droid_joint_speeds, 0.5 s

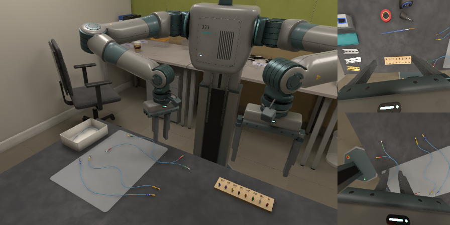R joints 88 28 -105 114 -99 77 -146, 513 -90 113, 0 -1 -100, 81 -59 1, 33. L joints 97 45 -101 96 95 -83 50, 640 281 222, 0 0 -100, 0 -100 0, 128. Torso joints 768. Camera 1211 253 659, -80 -36 -49, -42 91 2

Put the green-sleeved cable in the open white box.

[-0.13, -0.40, -0.02, -0.32, -0.06, -0.05, -0.46, 0.74, 0.00, 0.00, 0.00, 0.00, 0.00, 0.00, 0.00, 0.00, 0.000]
